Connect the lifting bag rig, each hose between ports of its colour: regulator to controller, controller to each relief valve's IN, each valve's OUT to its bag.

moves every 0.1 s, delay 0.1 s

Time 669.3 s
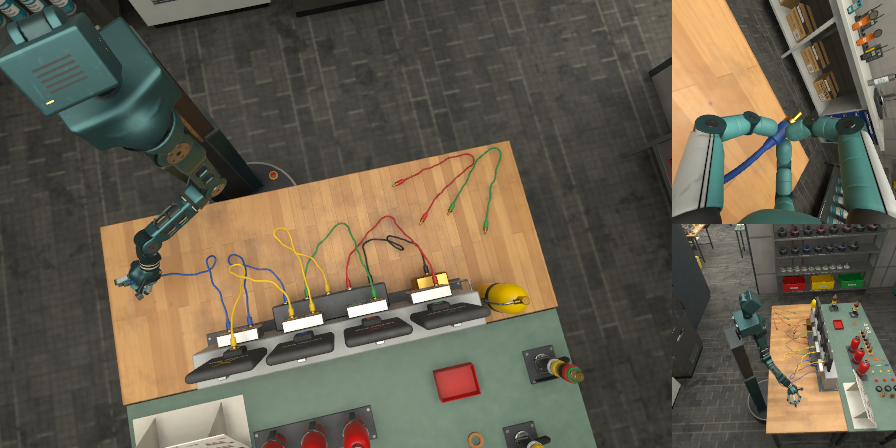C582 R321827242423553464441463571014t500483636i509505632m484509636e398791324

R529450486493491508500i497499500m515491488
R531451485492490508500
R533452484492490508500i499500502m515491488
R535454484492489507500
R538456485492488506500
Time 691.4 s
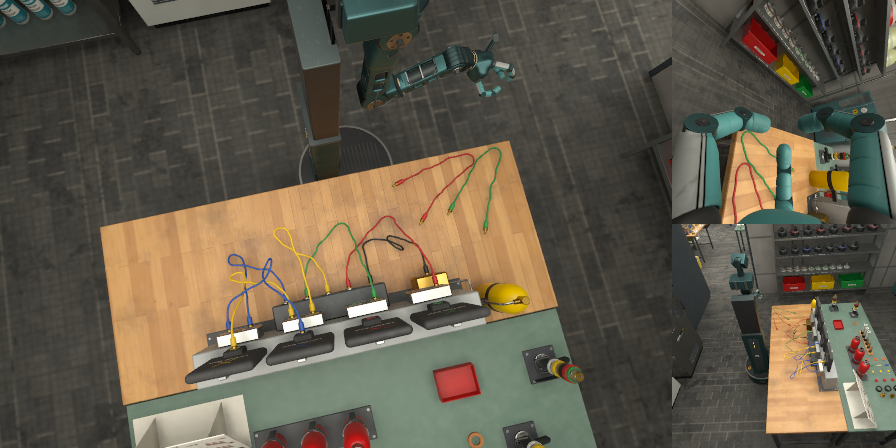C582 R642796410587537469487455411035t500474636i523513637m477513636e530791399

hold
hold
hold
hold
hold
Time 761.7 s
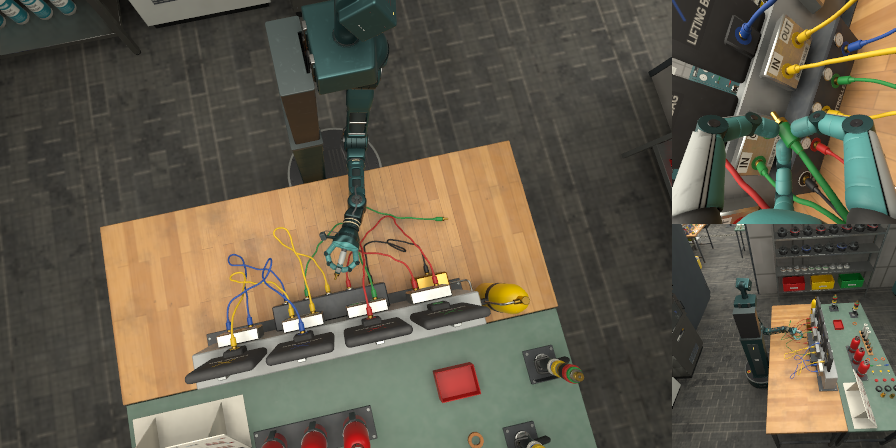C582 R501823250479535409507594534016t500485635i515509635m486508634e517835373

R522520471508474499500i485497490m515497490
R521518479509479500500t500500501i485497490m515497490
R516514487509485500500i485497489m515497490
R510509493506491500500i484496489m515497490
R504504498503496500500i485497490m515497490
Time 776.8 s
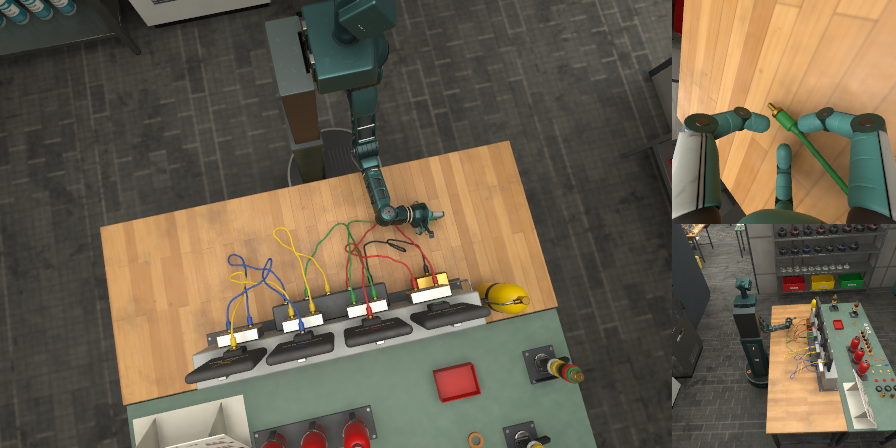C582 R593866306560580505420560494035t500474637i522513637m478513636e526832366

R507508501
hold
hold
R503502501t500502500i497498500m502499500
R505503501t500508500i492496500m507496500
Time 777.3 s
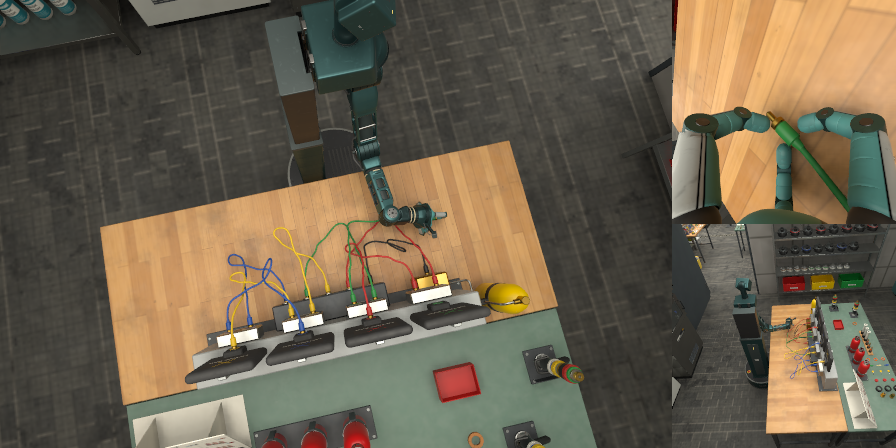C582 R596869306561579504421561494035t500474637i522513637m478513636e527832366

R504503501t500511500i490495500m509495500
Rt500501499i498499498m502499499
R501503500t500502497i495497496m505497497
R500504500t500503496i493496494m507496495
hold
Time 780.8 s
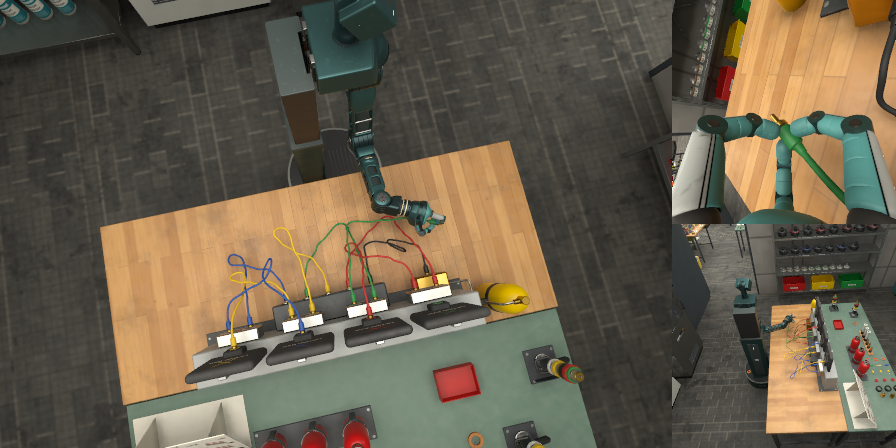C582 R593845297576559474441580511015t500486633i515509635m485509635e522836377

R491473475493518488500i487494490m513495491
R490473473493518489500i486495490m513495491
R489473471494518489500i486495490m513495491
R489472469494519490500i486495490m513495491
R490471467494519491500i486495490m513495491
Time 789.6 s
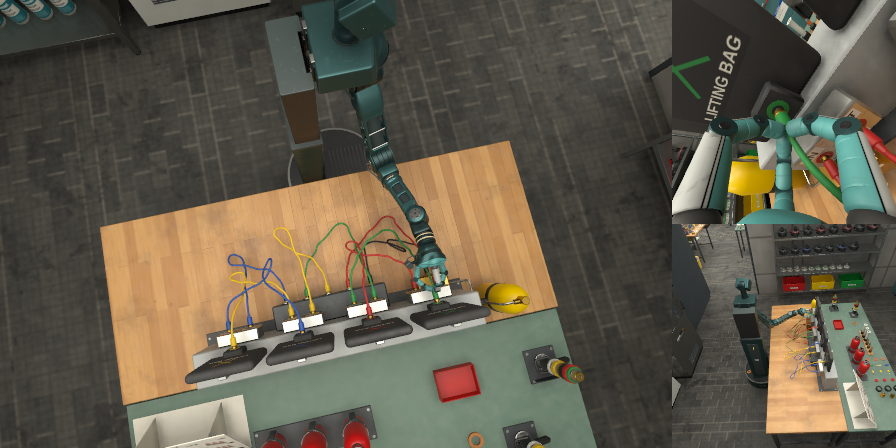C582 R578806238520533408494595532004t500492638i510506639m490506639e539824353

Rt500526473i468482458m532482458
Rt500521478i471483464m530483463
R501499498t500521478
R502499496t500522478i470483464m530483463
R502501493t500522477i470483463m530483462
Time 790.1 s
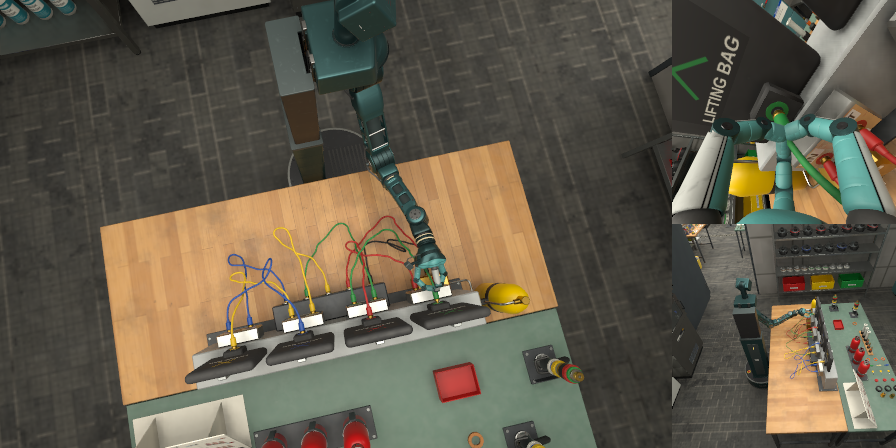C582 R578806237520533408494594532000t500496634i507504635m493504635e539823353

R503502489
R503503487
R503504485
R503504484t500522478
Ri470483464m530483463
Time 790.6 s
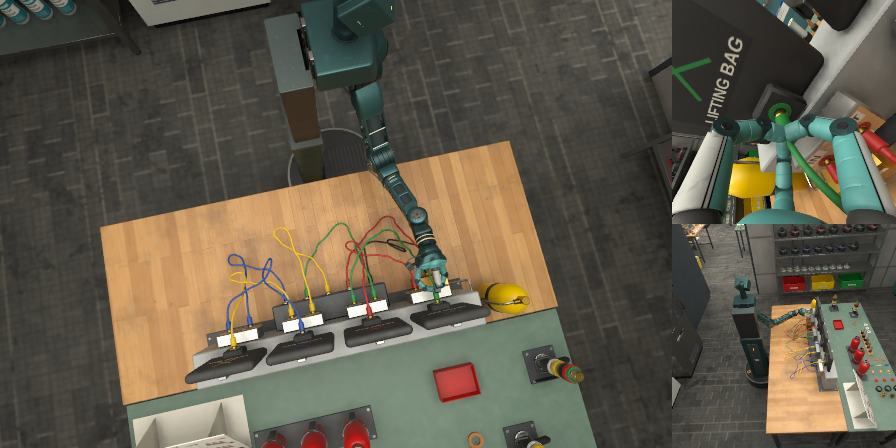C582 R579806236520532407494595531000t500496634i507504634m493504635e539822351

hold
hold
R501504493
R499504501i470483465m530483464
hold
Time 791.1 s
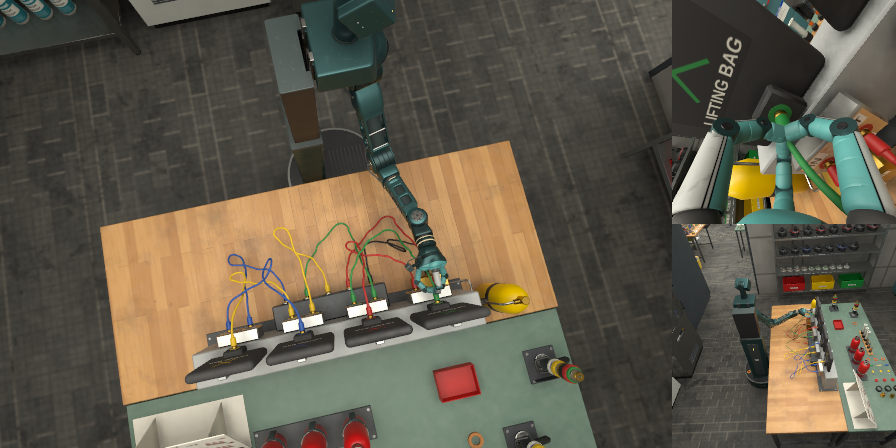C582 R579806235520532407494595531000t500496634i507504634m493504635e539822351

R499502499i470483464
R500502496
R501502493m530483463
R502503490
R502504488
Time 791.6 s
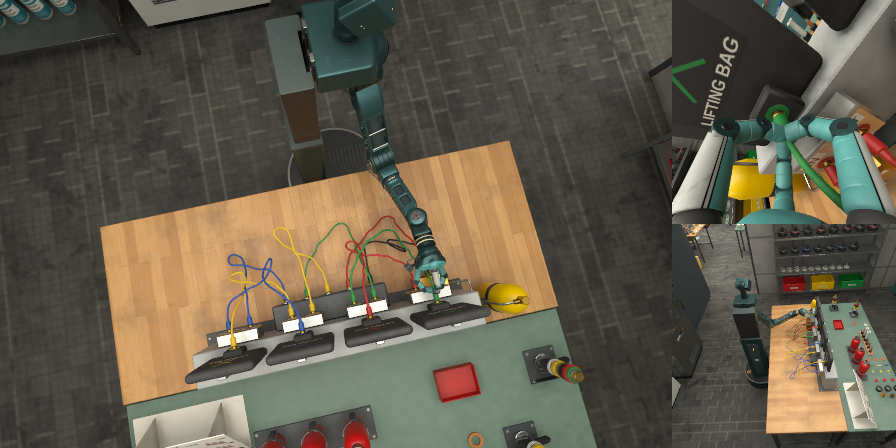C582 R578806235520532407494595532000t500496634i507504634m493504635e539822351

R502504487
hold
hold
R502502494501500500500
R501500499500500500500
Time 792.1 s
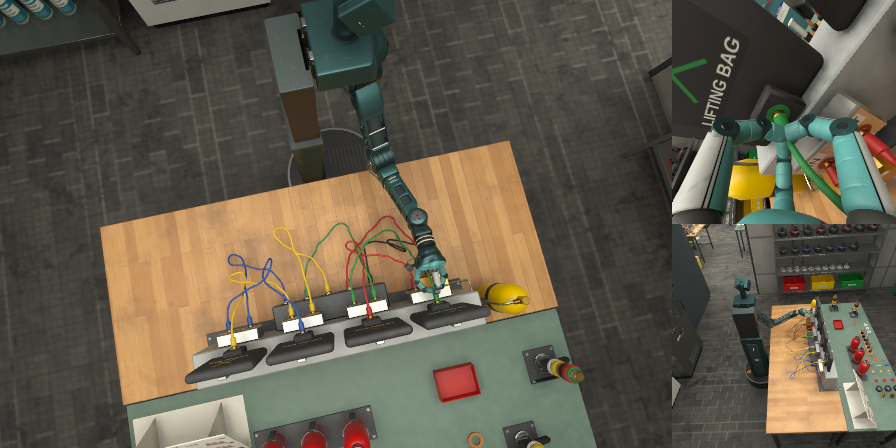C582 R578806235520532407494595531000t500496634i507504634m493504635e539822351

R500500501
hold
hold
hold
hold
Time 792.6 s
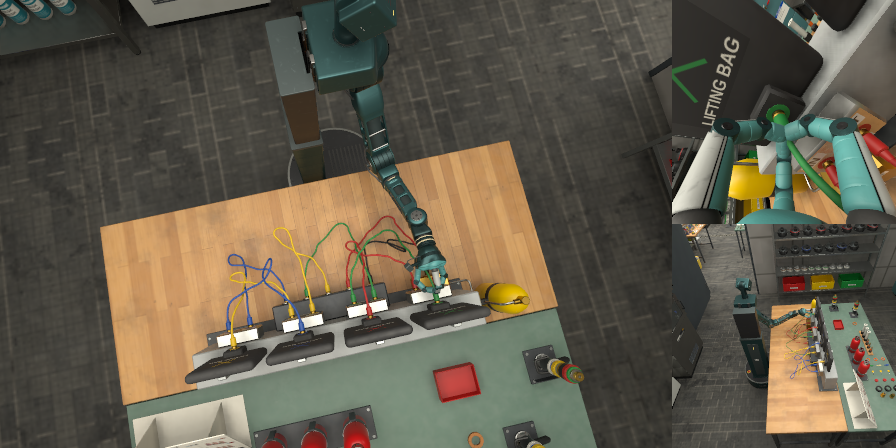C582 R578806236520532407494595531000t500496634i507504635m493504635e539823352

Rt500518481i473485469m527484468
Rt500501495i489494489m511494489
Rt500478504i514508503m487508503
Rt500474505i523513505m477513505
Rt500470506i526515506m474515505
Rt500483503i517510503m480511503
Rt500493501i506504501m493504501
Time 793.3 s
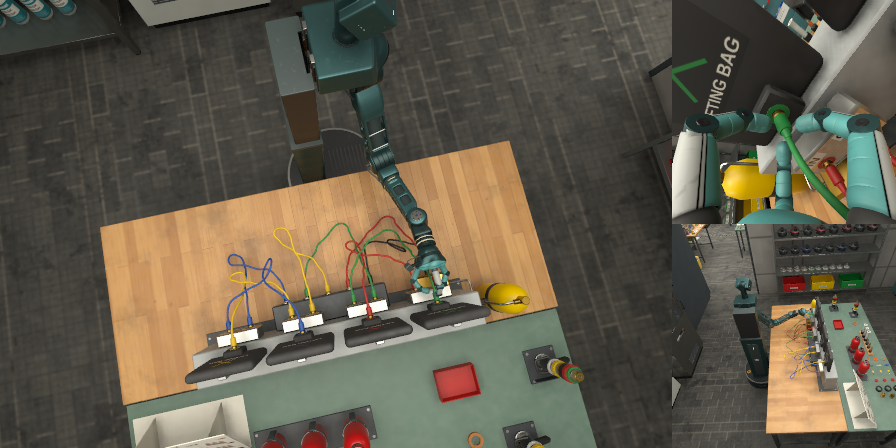C582 R578806236520532407494595531041t500471639i525514639m475514639e539823352

Rm500500501
Rt500501500i498499500m503498500
Rt500501500m502499500
R500498502
R500497504
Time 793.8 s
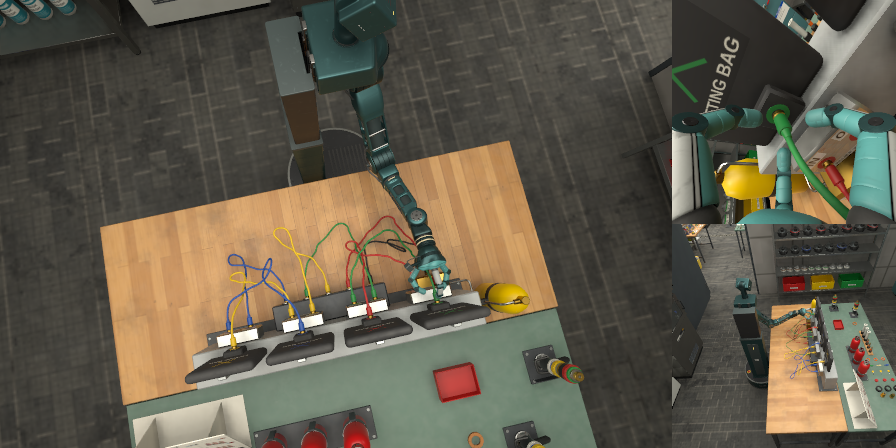C582 R578806236520532407494595531054t500465640i530518640m469518640e539823352

R499494509
R497489515
R496482523
R496478531500501500500
R503475540
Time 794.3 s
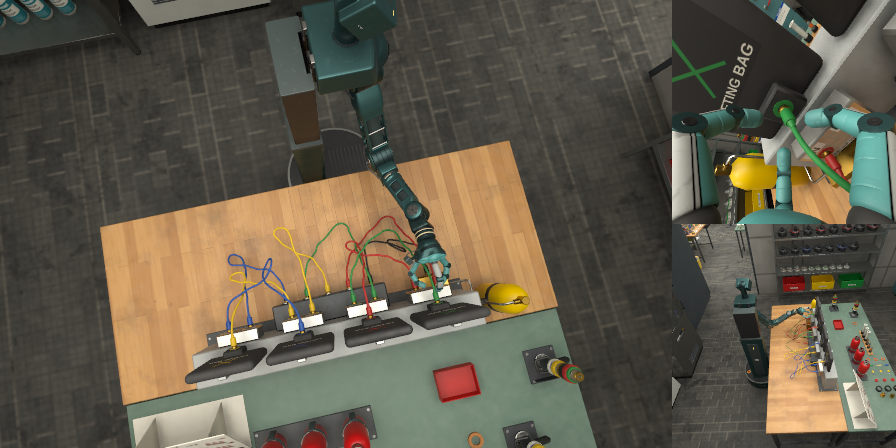C582 R577801242520532407494595531053t500465640i530517640m469518640e538825356

R515474547500500500500
R524475551
R528476552
R525479546
R520484535
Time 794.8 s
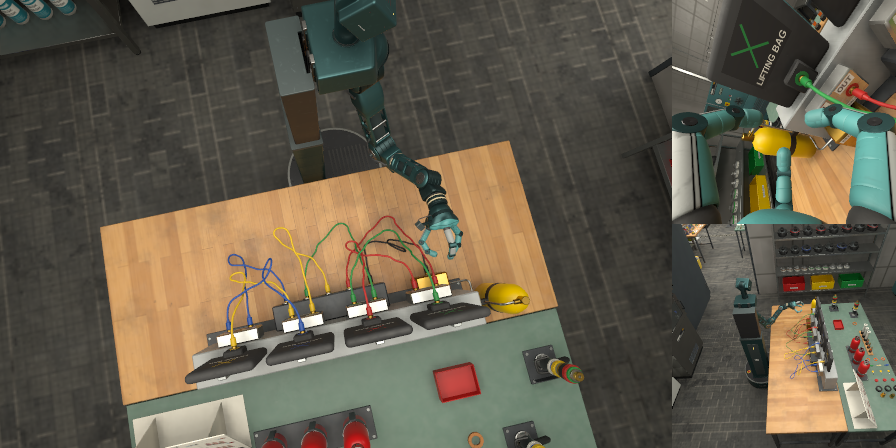C582 R585788268520532407494595531053t500465640i530517640m469518640e542829366

R512490521
R505495508
R501499501
hold
hold
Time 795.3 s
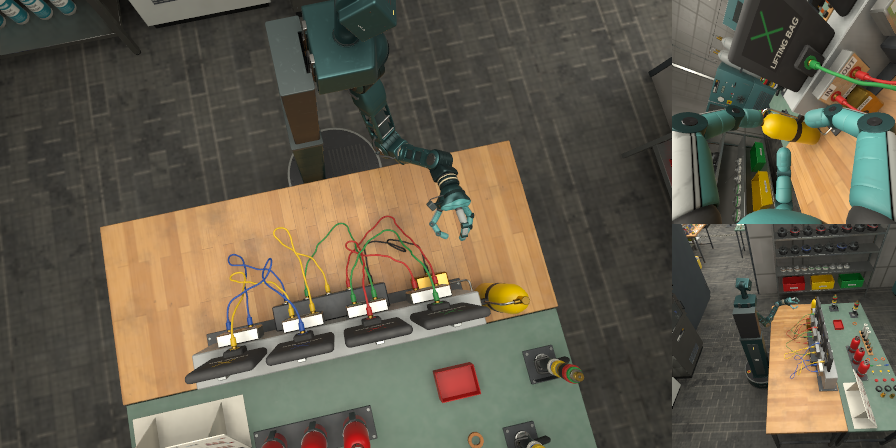C582 R591783278519532407494595531053t500465640i530517640m469518640e546829369

hold
hold
hold
hold
hold
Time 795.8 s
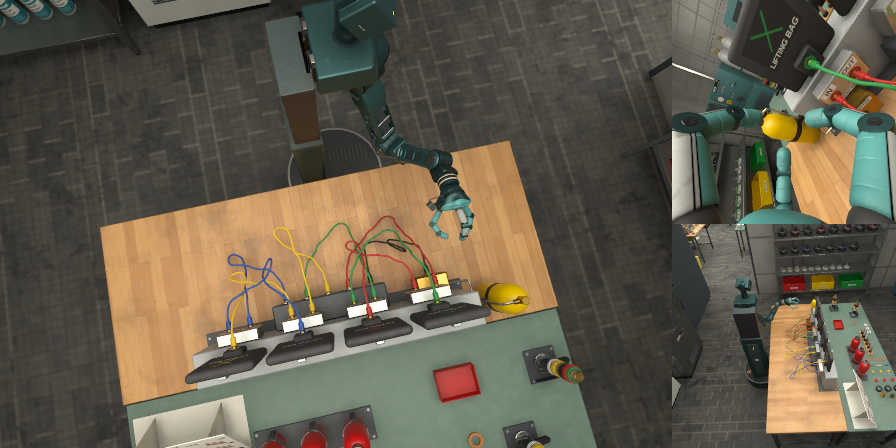C582 R591783278520532407494595531053t500465640i530517640m469518640e546829369

hold
hold
hold
hold
hold
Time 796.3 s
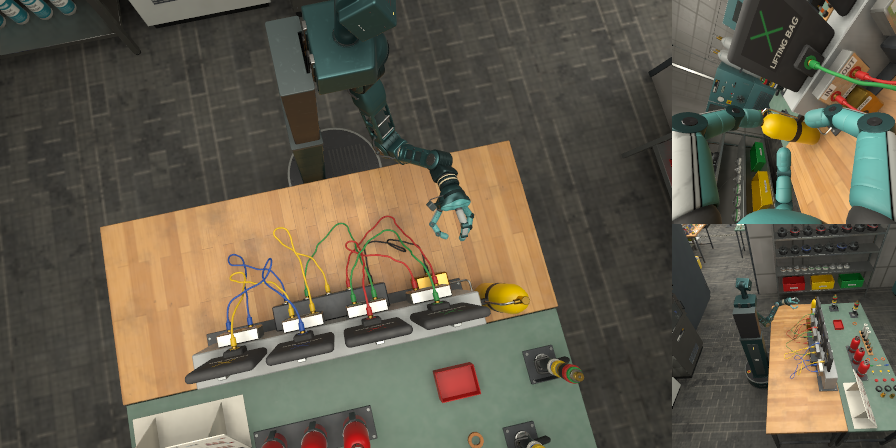C582 R591783278520532407494595531053t500465640i530517640m469518640e546829369

done
